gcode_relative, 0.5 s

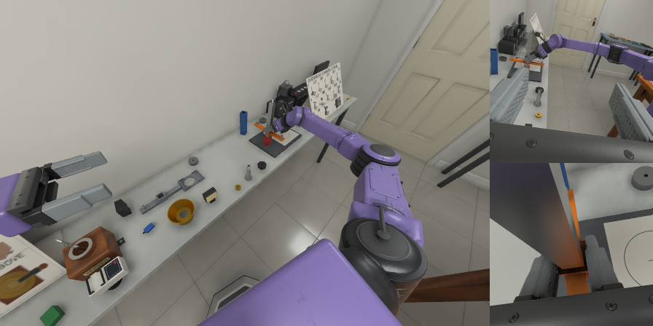R 687 -492 125, 70 21 -68, 28 -96 0, 33. L 410 114 417, 12 -99 -7, -99 -13 8, 94. Base. Camera 118 -38 659, 58 -31 -75, -48 -88 0

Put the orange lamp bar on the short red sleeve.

T1 G91 G1 X0.0 Y0.1 Z-14.0 A0.0 B0.0 C0.0 S0.0
